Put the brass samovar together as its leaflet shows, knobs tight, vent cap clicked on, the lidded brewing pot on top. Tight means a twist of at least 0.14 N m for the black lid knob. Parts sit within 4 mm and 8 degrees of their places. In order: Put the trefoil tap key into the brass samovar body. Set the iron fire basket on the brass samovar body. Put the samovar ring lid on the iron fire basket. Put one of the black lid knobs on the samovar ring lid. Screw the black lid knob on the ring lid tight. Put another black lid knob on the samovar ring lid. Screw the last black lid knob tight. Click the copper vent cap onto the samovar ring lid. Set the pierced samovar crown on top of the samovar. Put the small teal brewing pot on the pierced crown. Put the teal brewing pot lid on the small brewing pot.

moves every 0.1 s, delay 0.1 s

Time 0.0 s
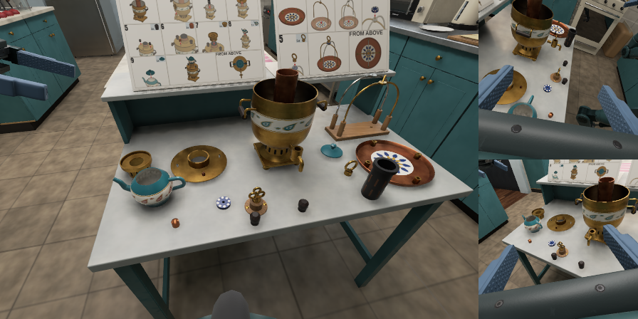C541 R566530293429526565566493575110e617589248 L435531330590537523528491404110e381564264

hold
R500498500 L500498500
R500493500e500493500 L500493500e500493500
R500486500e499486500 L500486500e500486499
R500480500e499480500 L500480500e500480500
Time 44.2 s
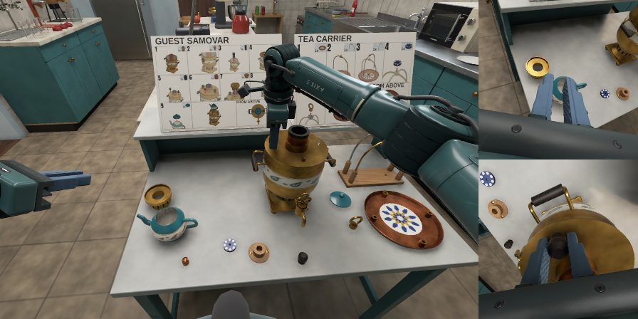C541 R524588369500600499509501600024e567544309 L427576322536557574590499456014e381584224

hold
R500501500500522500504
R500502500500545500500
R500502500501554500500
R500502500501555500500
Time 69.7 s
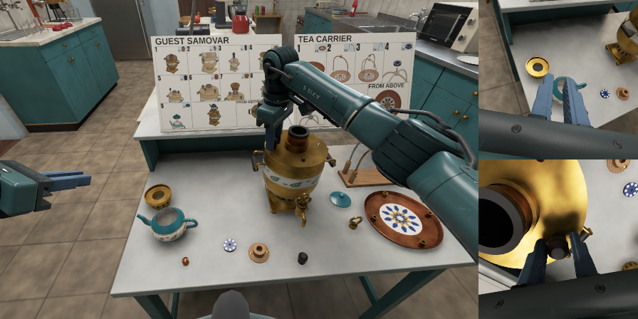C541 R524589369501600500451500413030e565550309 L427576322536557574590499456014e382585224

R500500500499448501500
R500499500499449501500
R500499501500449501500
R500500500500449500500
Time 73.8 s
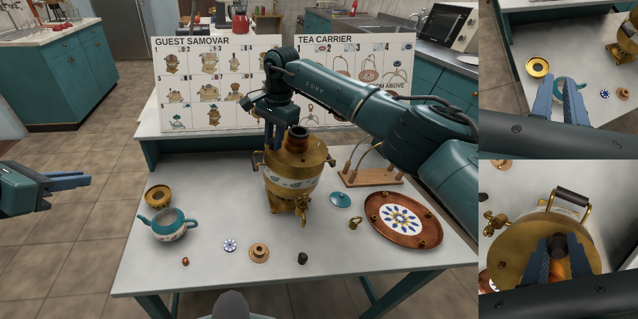C541 R524589369500600499446501584023e567544309 L427576323536557574590499456014e382585224

R500500500501555499500
R500500500501555500500
R500500500501555500500
R500500500501555499500
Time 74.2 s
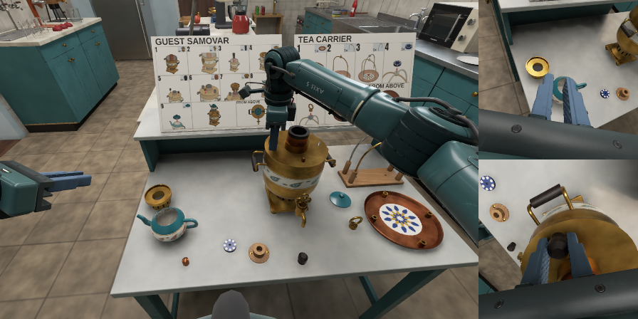C541 R524589369499600499525501597023e567545309 L427576322536557574590499456014e382585224

R500500500501554499500
R500500500501554499500
R500500500501555499500
R500500500502555499500
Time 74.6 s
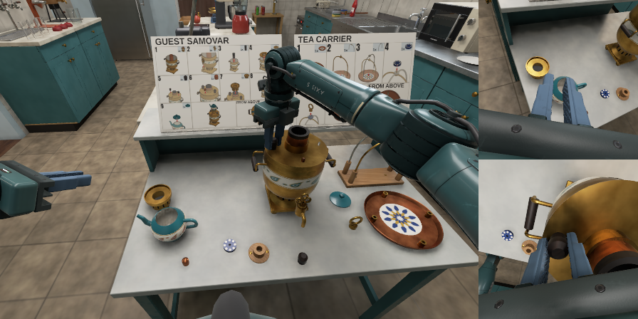C541 R524589369499600499587501549023e567546309 L427576322536557574590499456014e382585224

R500500500501554499500
R500500500501555499500
R500500500501555499500
R500500500501555499500
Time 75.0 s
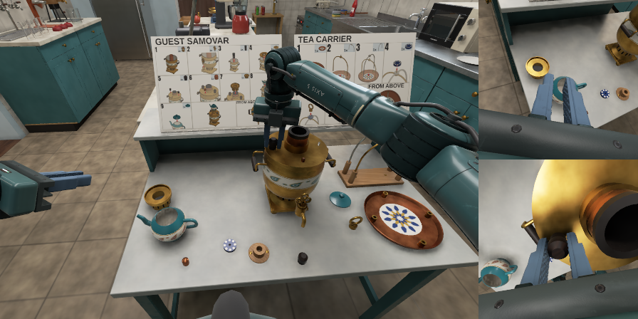C541 R524589369499600500595501470023e568547309 L427576322536557574590499456014e382585224

R500500500500555499500
R500500500500555499500
R500500500501551499500
R501500500500532499500
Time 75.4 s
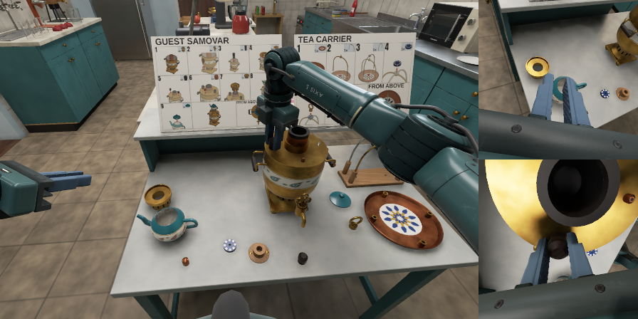C541 R524589370500600500544500410023e567548309 L427576322536557574590499456014e382585224

R500500499500512499500
hold
R500500499
R500500499500501500500
R500500499500504500500
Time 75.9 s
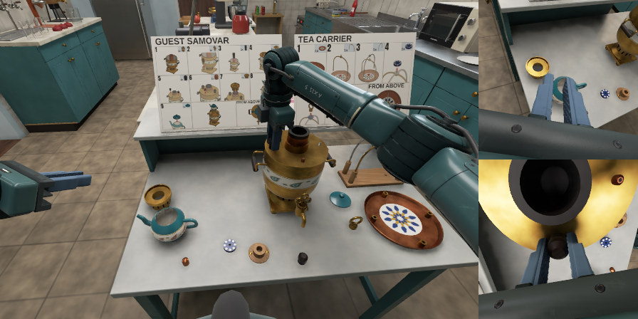C541 R524589370501600501526500403023e567548309 L427576322536557574590499456014e382585224

R500500499500508500500
R500500499500509500500
R500500499500509500500
R500500499500506500500
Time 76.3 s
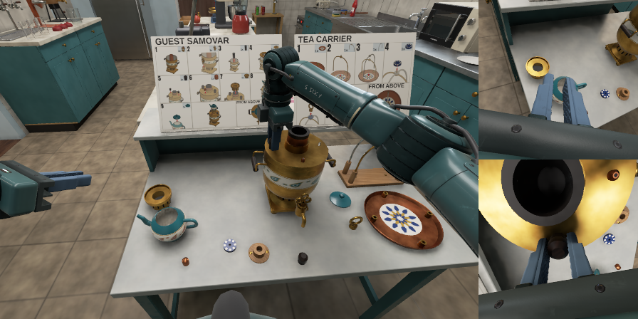C541 R524589370501600501518500402023e567548309 L427576322536557574590499456014e382585224

hold
hold
R500500499500501500510
hold
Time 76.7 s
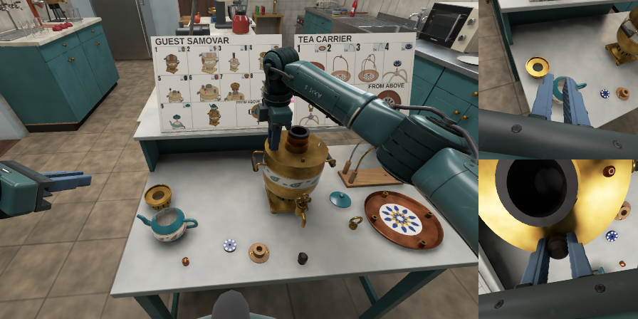C541 R524589370501600501513500401023e567548309 L427576322536557574590499456014e382585224

hold
hold
R500500500500488500500
R500500500499468500500
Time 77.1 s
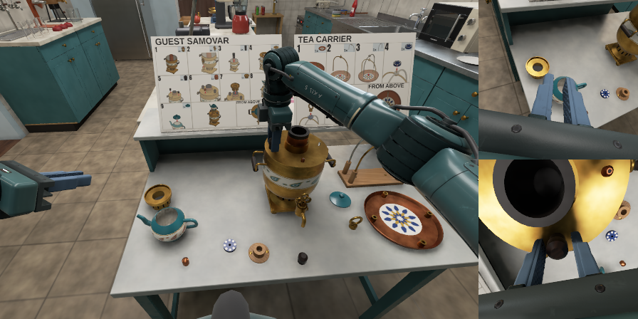C541 R524589369501600501514500401033e567548309 L427576322536557574590499456014e382585224

R500499500499454500500e500500500
R500499500499449501500
R500500500499449501500
R500500501499449500500
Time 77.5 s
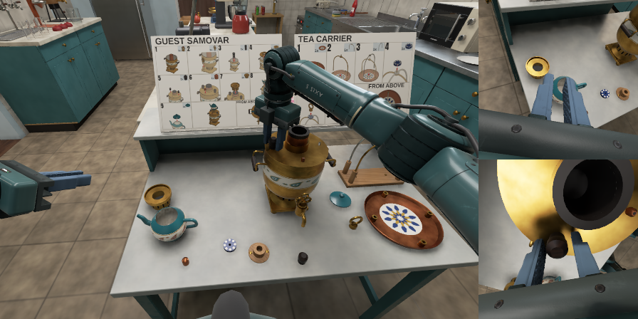C541 R524589369500600500573500431033e567548309 L427576322536557574590499456014e382585224

R500500500499448500500
R500500500499449501500
R500500500499449501500
R500500500500449501500
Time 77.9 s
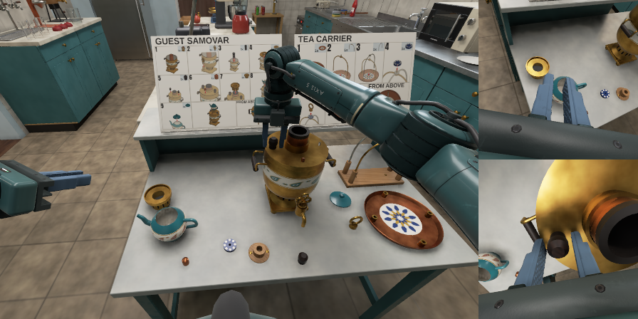C541 R524589369500600500600500501033e567546309 L427576322536557574590499456014e382584224

R500500500500460501500
R500500500500481500500
hold
R500500500
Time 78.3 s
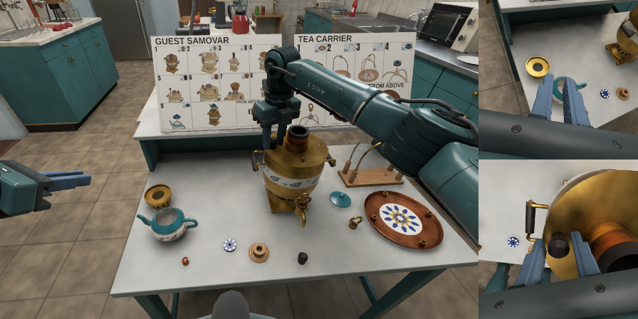C541 R523589369500600500589500546033e568546309 L427576322536557574590499456014e382584224

R501500500500500500500
hold
hold
R499486500
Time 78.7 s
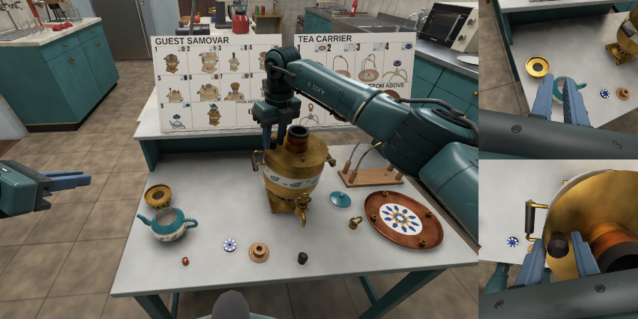C541 R524589369500600500589500546033e568546309 L427576322536557574590499456014e382584224

R499473500
R499468498500501500500
R499475493500503500537
R496491479500509500500
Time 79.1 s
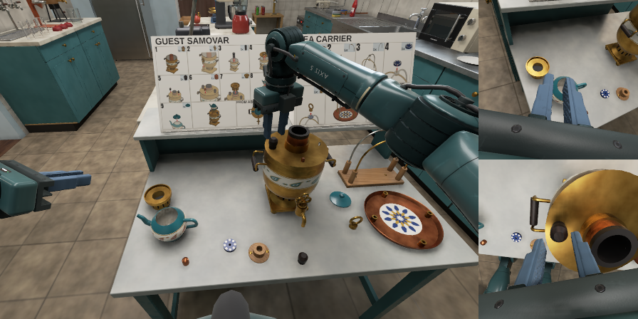C541 R523578369500600500590500545034e567541309 L427576322536557574590499456014e382584224

R493508464499515500500e528510495
R492517456499518500500e528512495
R492518454499519499500e527507493
R492519455499518499500e523505493
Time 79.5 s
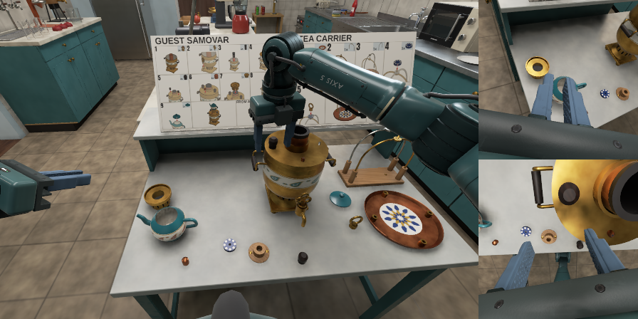C541 R521581353500600500597500524070e577543307 L427575322536557574590499456014e381585224

R494521456499518500500e520511493
R498524459499519500500
R502527464499519500500
R506530469499518500500
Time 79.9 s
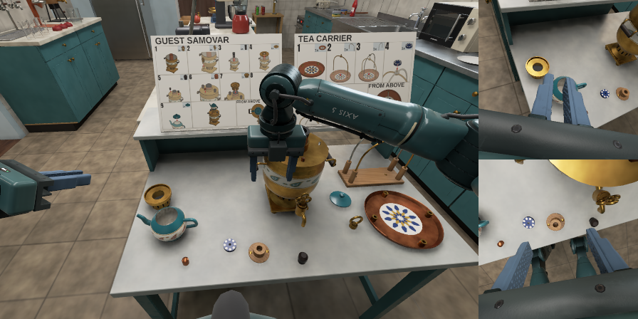C541 R520591336501600500600499496070e586547305 L427575322536557574590499456014e381584224

R510532473500518500500
R515535478500518500500
R518538482500518500500
R522541486500518500500
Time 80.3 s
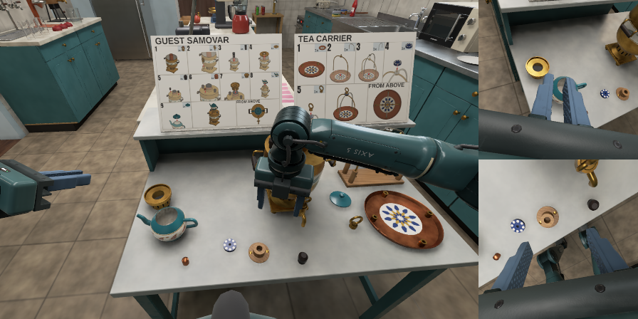C541 R525605325501600500595499469070e594555300 L427575322536557574590499456014e381584224

R525542489501518500500
R527543491501518500500e521522477
R527544491501518500500
R527544492501518500500
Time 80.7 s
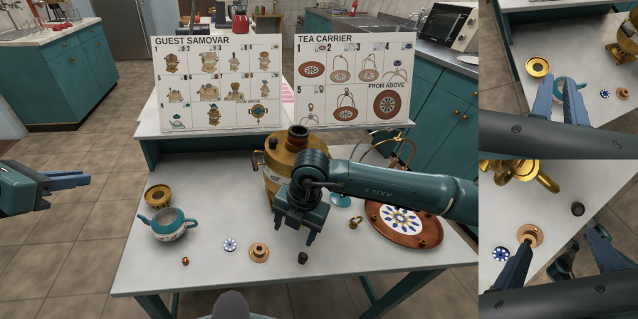C541 R536624321500600501583500444070e604564291 L427576322536557574590499456014e381584224

R525540492501517500500
R516525495500510500500
R506509498500503500500
hold
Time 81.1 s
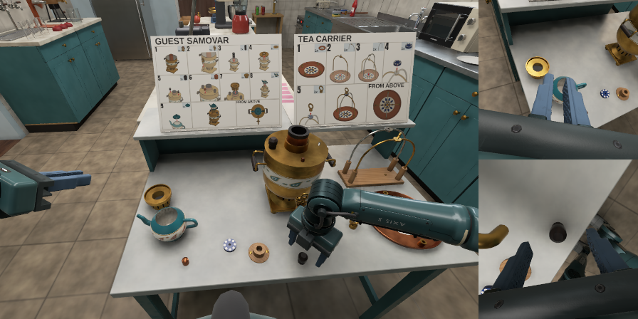C541 R544638319500600501571501429070e610570283 L427576322536557574590499456014e381585224

hold
R500512500500500500481
R499523500
R499524500
R499517500500500501500
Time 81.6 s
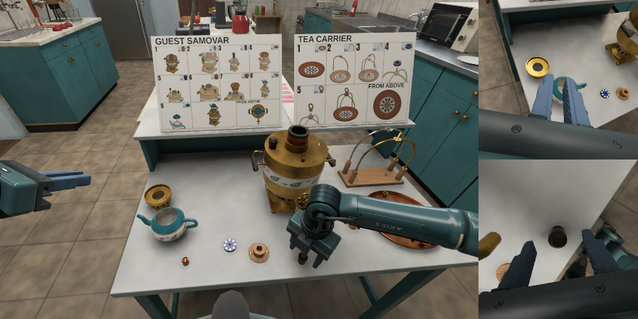C541 R544643319500600501570501429055e609572282 L427576322536557574590499456014e382584224

R500509500
hold
hold
R500500500500500500463
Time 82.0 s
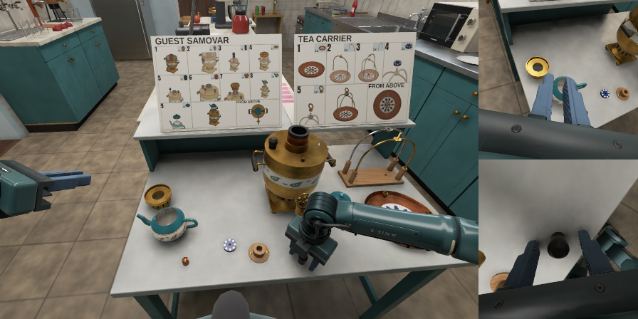C541 R544648319499600501570501429051e608574282 L427576322536557574590499456014e382584224

hold
hold
hold
hold
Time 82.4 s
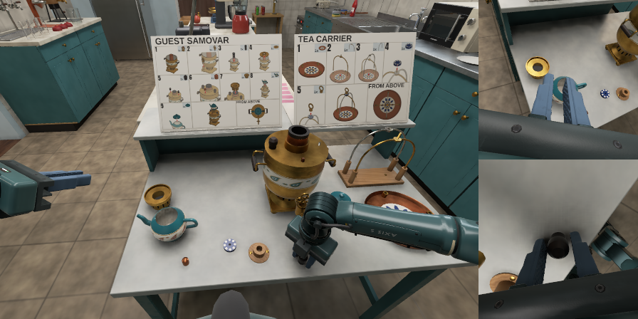C541 R544648319499600501570501429027e608574282 L427576322536557574590499456014e382584224

hold
hold
hold
R500487500
R500475500500499500500
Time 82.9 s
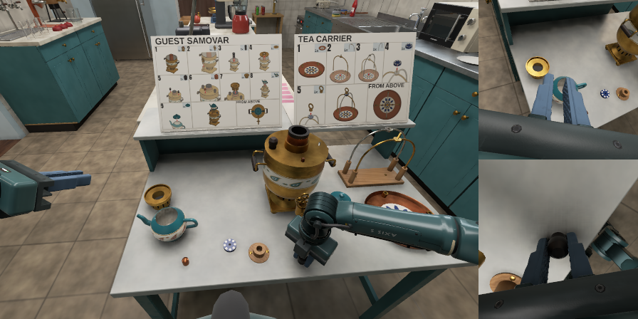C541 R544647318499600501571501429023e608574282 L427576322536557574590499456014e382584224

R503473500500495500500
R506479498499489500500
R509483498499485500500
R509484498500483500500
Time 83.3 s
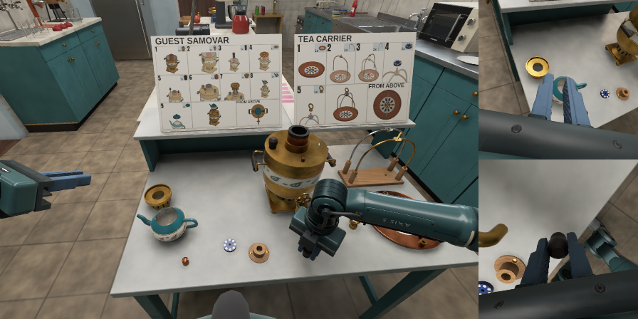C541 R546636318499600501578501438023e611570282 L427576322536557574590499456014e382584224

R509482501500482500500
R508479506500482500500
R507474511500482500500
R505470515499482500500e502483506
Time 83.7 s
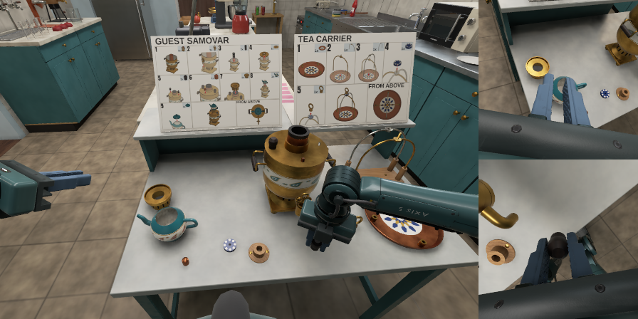C541 R549628319499600501592501461023e615565281 L427576322536557574590499456014e382585224

R504466520499481500500e499481509
R503464523500481500500
R502462524500482501500
R502462524500482501500
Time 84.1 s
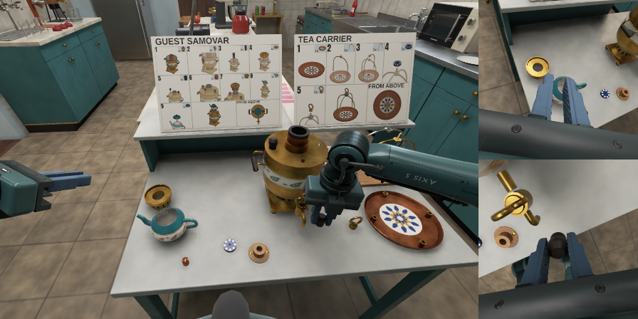C541 R551613328499600500599501488023e614558284 L427576322536557574590499456014e382585224

R502461525500482500500
R503462524500482500500
R503462524500482500500
R503463524500482500500
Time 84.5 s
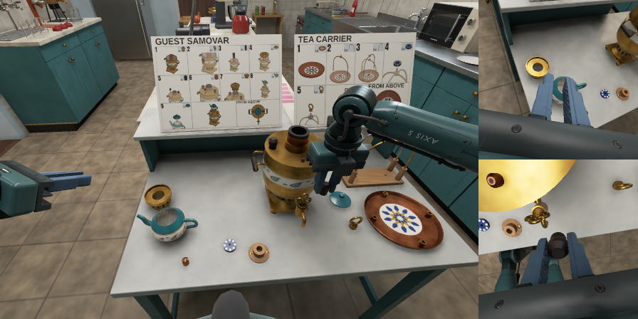C541 R552596338498600500599502515023e611551289 L427576322536557574590499457014e382585224

R503465526500482500500
R504471529501483500500
R505481535501484500500
R507491542500485500500
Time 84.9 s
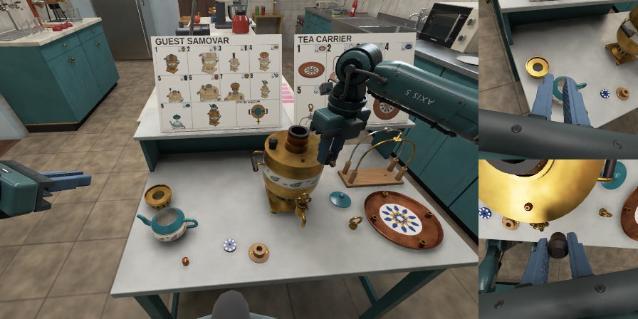C541 R554582350498600499591502541023e605544294 L427576322536557574590499457014e382585224

R508501547500486500500
R509506547501488500500
R506505530502493499500
R502502511
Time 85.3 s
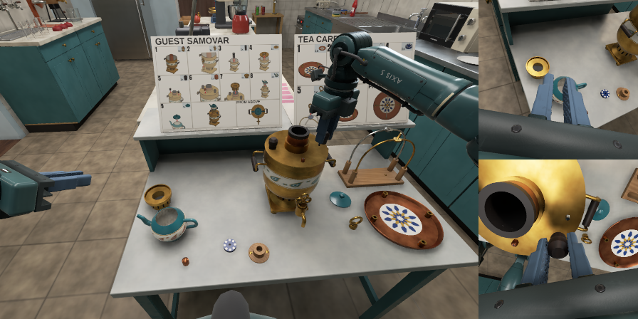C541 R556582368498600498582503557023e593541302 L427576322536557574590499457014e382585224

R501501502
hold
hold
hold
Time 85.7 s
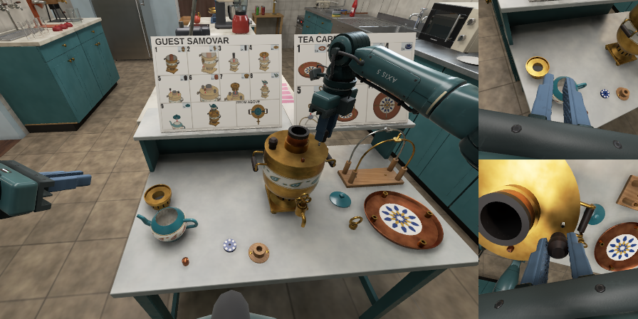C541 R557582370499600500581501558023e590541303 L427576322536557574590499456014e382585224

hold
R500502501500492500500
R501503503500485500500
R501503504500482500500
R500503503500482501500
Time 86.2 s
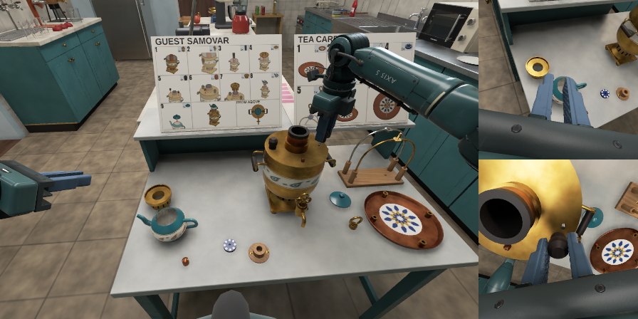C541 R557583370499600500575501567023e590541303 L427576322536557574590499456014e382585224

R500503503500482501500
R501503504500482500500
R501503504500482500500
R501503503500484500500
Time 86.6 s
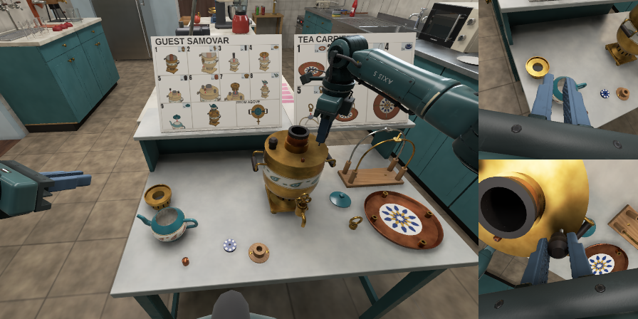C541 R557584372498600499554502584023e588541304 L427576322536557574590499456014e382585224

R500505502500490500500
R500507501500496500500
R500508500
R500507500
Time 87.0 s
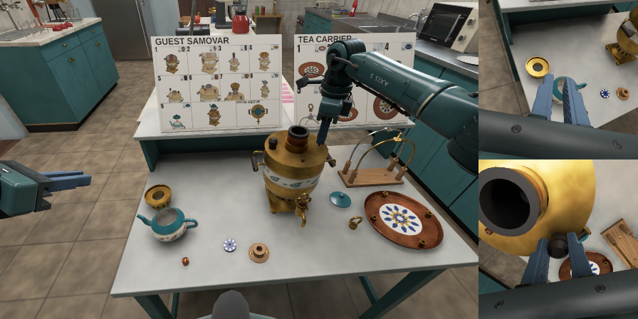C541 R557587373498600499539502592023e587542304 L427576322536557574590499456014e382585224

R500504500
R500502500500500500500
hold
hold
R500500500
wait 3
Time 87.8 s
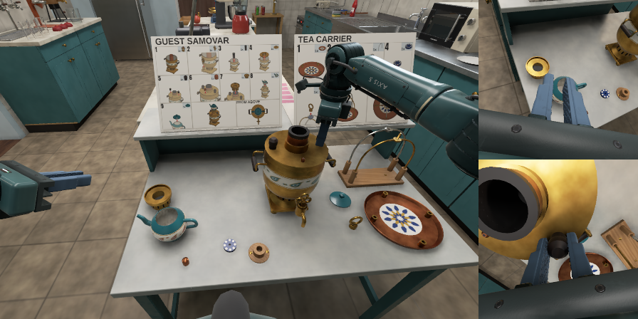C541 R557588373498600499539501592023e588543304 L427576322536557574590499456014e382585224

R500501500500522500504
R500502500500544500500
R500502500500552500500
R500502500501553499500
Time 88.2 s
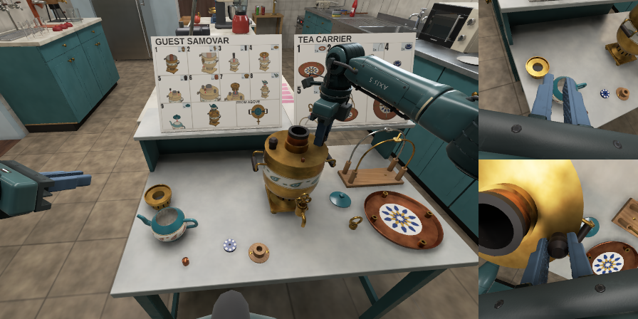C541 R557588373498600500573502568024e588543304 L427576323536557574590499456014e382585224

R500502500501553499500
R500502500500553499500
R500502500500554500500
R501502500500553499500
